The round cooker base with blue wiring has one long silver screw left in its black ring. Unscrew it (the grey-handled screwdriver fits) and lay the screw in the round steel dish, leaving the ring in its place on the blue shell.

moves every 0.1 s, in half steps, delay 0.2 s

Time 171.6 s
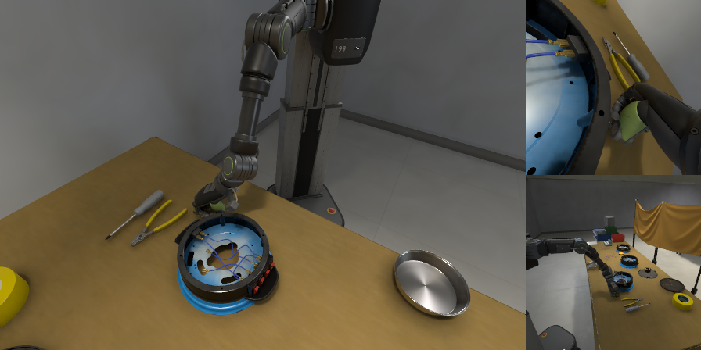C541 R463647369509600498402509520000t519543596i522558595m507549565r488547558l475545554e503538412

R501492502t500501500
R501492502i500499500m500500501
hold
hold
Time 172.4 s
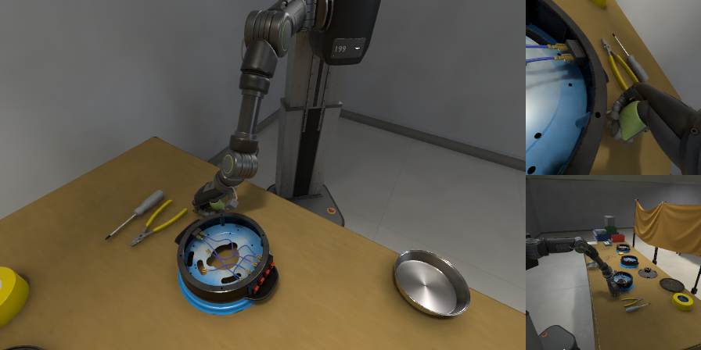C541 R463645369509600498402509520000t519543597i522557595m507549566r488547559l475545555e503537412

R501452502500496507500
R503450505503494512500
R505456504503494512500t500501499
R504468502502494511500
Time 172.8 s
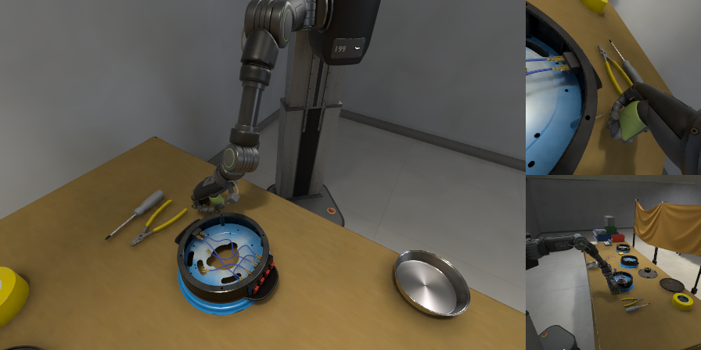C541 R463639369506600498402506518000t519543597i522557595m507549566r488547559l475545555e503532412

R501482502
Rt500501500
hold
hold
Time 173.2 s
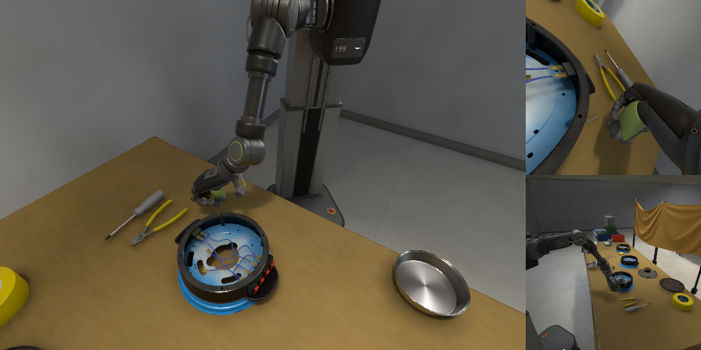C541 R463634370500600500401500515000t519543596i522557595m507549566r488547559l475545555e506526411

hold
Rt500500501i500500501
Rt499495505i498508509m500500501r500499501
Rt498480514i496525515m500500502r500500501l500500501
Rt498463516i496535512m499500503r500500502
Rt498462510i497531504m499501503l500500501
Rr500499503l500499503
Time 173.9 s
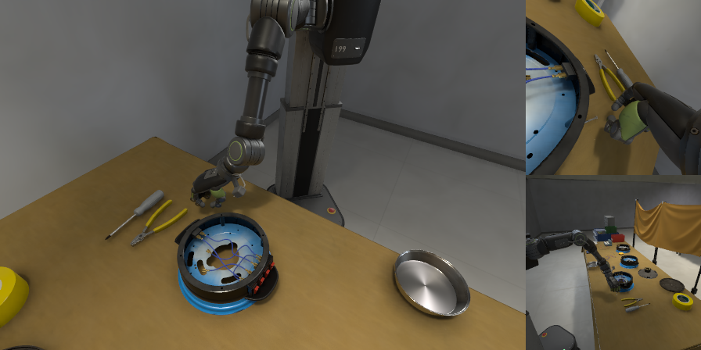C541 R463634370500600500401500515013t517532607i519574609m507549568r488547560l475545555e506526411

Rt500486499i500508498
Rm500500501
Rt500497500
Rt500507500i500496501
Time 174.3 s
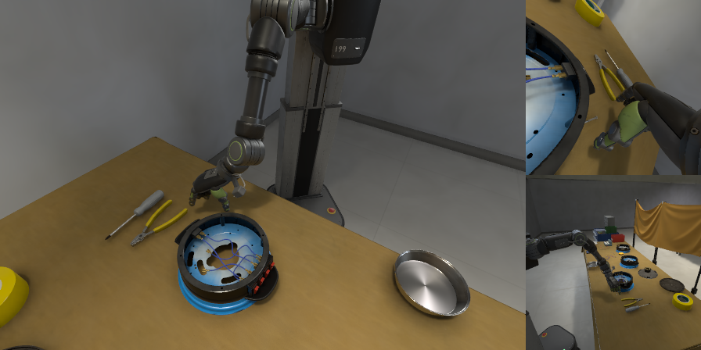C541 R463634370500600500401500515058t516500613i517599609m506550570r488546563l475544558e506526411

Rt500513500i499490502
Rt500512500i499491502
Rt500511500
Rt500511500i500496501
Rt500511500i500496501
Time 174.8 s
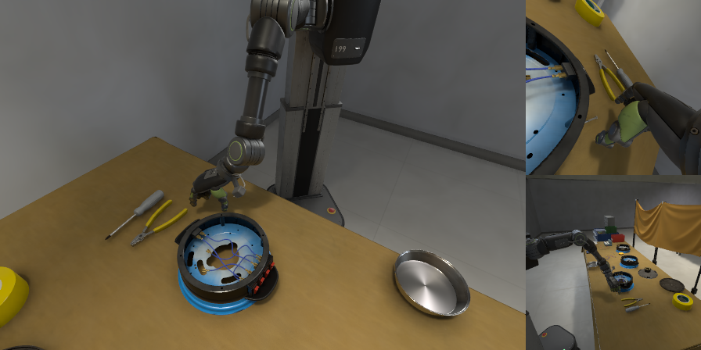C541 R463634370500600500401500515046t516509613i517591611m506550571r488546563l474544558e506526411

Rt500509500i500495501
Rt500507500i500494501
Rt500506500i500493501
Rt500508500i501491501
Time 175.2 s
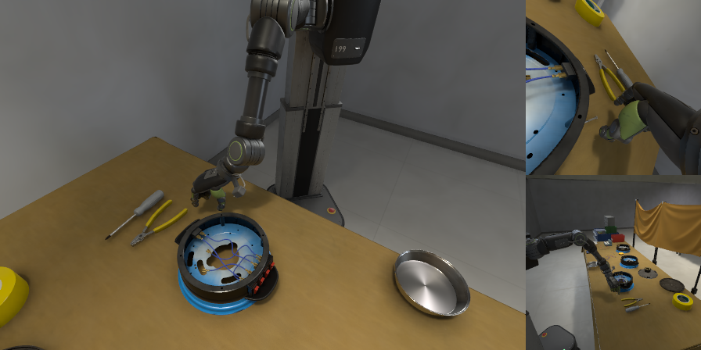C541 R463634370500600500401500515032t516521613i517587612m506550571r488546563l474544558e506526411

Rt500509500i501491501
Rt500503500i501489500
Rt500504500i501490500
Rt501509497m500500499l500500499
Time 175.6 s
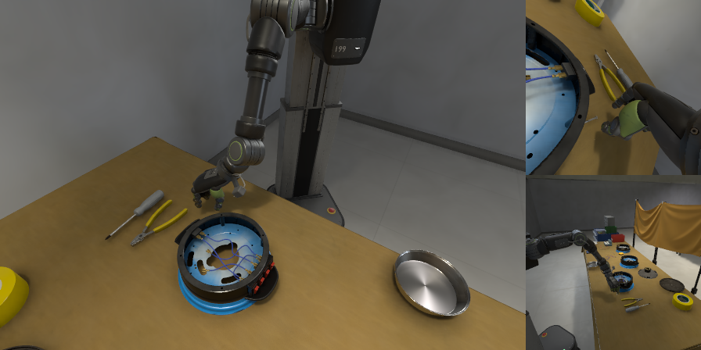C541 R463634370500600500401500515018t516529614i518577613m506550571r488546563l474544558e506526411

Rt500502500i499500500m501500500l499500500
Rt500501500i500497500
Rt499497501i500499500
Ri500499500
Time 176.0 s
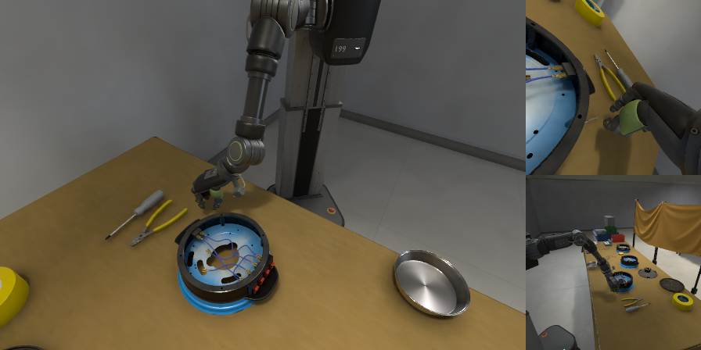C541 R463634370500600500401500515008t517535613i518569613m506550570r488546563l474543558e506526411

Rt500499500m499500500l501500500
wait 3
R501500502501484502500t500502500i500498500
R500500500501466502500t501510497i501490498m500500499r500500499l500500499
R499502498500450500500t500503499i500497499m501500500r500501500l500501500e523486495
R499502498498446501500t501511497i501490498m500500498r500500499l500500499
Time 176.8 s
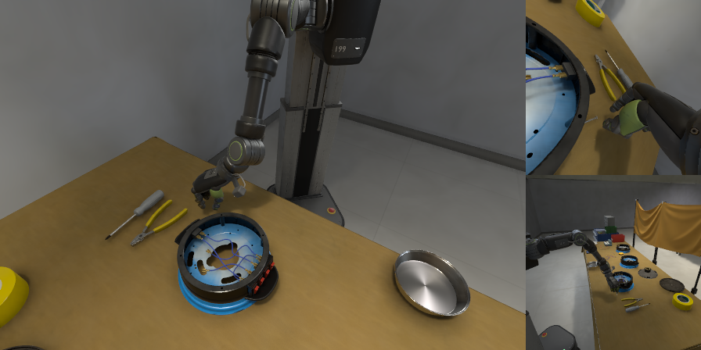C541 R463634370500600500401500512009t516533613i519567613m506550571r488546563l474544558e506526411

R499502498498444501500t499496502i499505501m500500501r500500501l500500501
R499500498498446501500m500500501
R498500501502456499500
R502500503502468499500e491498501
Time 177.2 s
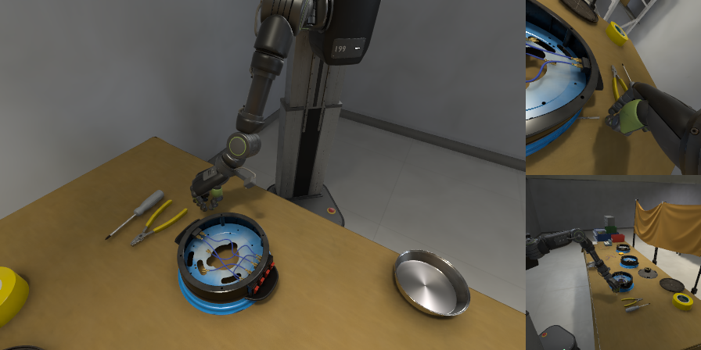C541 R463635369499600499403499476000t517541612i520560612m506550570r488546563l474544558e513524410

R500500500500474500500
R499500498500474500500
R501500497500472500500
R502504496497464499500
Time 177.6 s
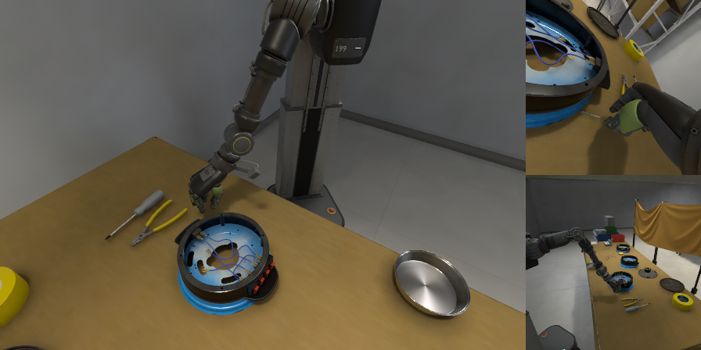C541 R463635369500600500411500455006t516535614i519566613m506550571r488546564l474544558e514524409

R502508496497464499500
R501514494497474499500
R501514494500486500500
R502510496
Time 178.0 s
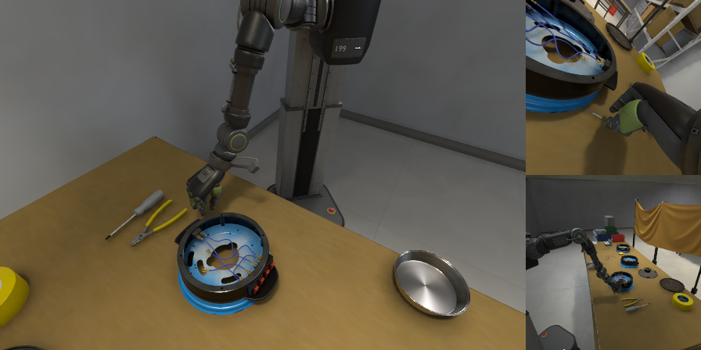C541 R462637368500600500424500435007t516535614i519566613m506550571r488546564l474544558e500522415

hold
R501498502
hold
hold
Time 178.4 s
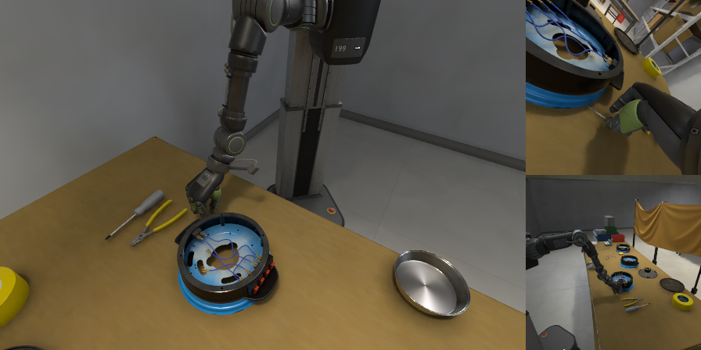C541 R462639367500600500429500430007t516535614i519566613m506550571r488546564l474544558e497524415

hold
hold
R501502502
R501506502
R500510500
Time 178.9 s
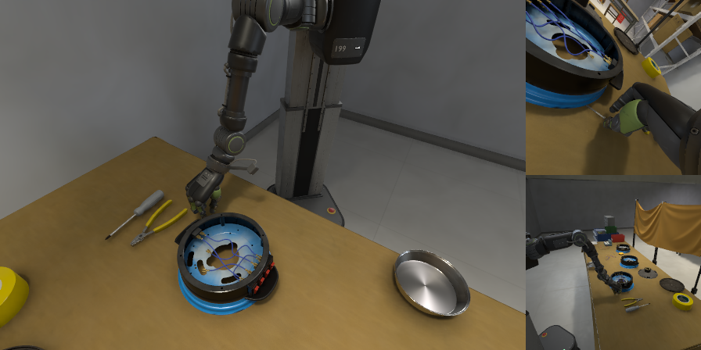C541 R462639367500600500428500430007t516535614i519566613m506550571r488546564l474544558e497524416

R502512499
R503510501
R501508502
R501506502
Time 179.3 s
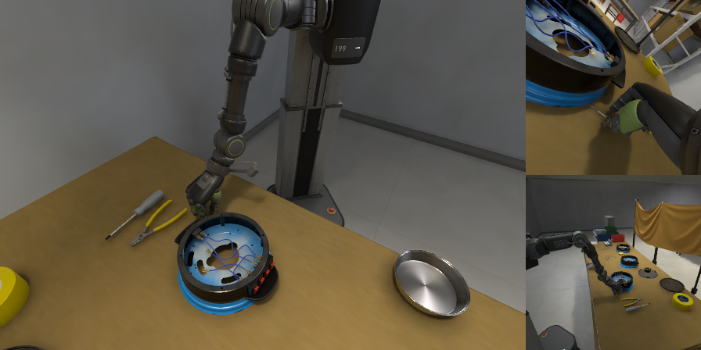C541 R462641367500600500428500430007t516535614i519566613m506550571r488546564l474544558e497526415

R501504502
R501498502
Rt501500500
hold
hold
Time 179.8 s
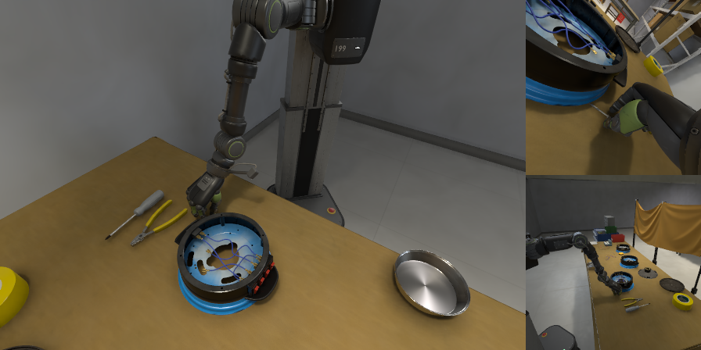C541 R462642367500600500429500430007t516535614i519566613m506550571r488546564l474544558e497527415

R503498501
Rt500500499
hold
R501500502503500498500
R502500499509500492500
R501500497508500490500t500500501
hold
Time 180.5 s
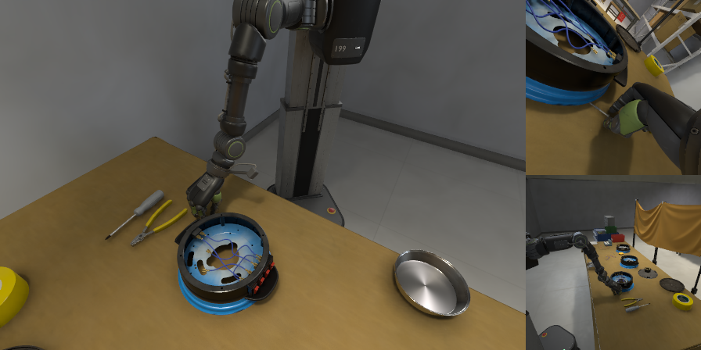C541 R462643367501600502428502430007t516535613i519566613m506550571r488546564l474544558e497527415

R501500502502500499500
hold
hold
hold
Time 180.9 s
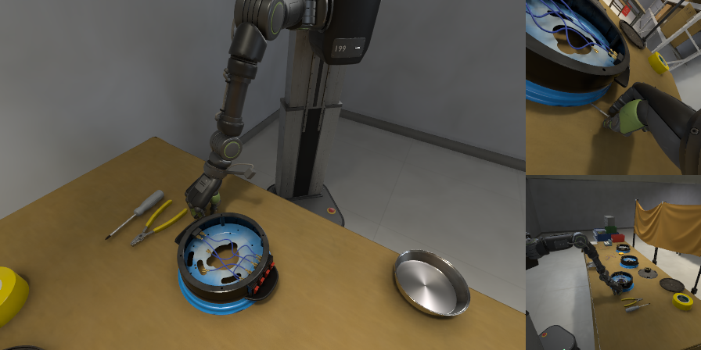C541 R462643367505600505429507430007t516535614i519566613m506550571r488546564l474544558e498527415

Rt500504500i501497500
Rt500506500i501495499
Rt500507499
Rt500508499
hold
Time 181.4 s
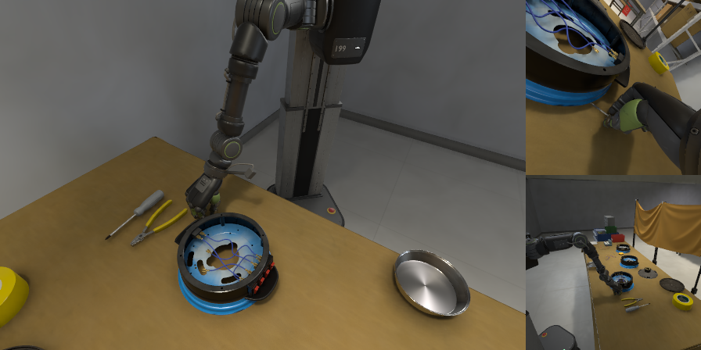C541 R463643367505600505429507430002t516538614i520562612m506550571r488546564l474544558e498527414

Rt500505499
R500500500t500504499
Rt500502499
Ri499504501
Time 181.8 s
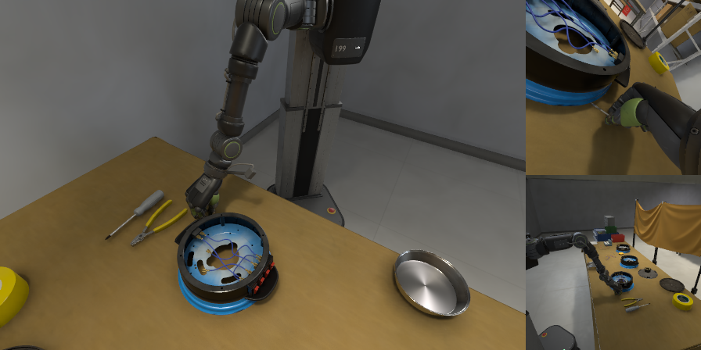C541 R463643367505600505429507430000t516542614i520561612m506550571r488546564l474544558e498528414

Rt501506498i499500500m500500499r500500499l500500499
Ri500499500m500500497r500500498l500500498
hold
Rm500500497r500500498l500500498
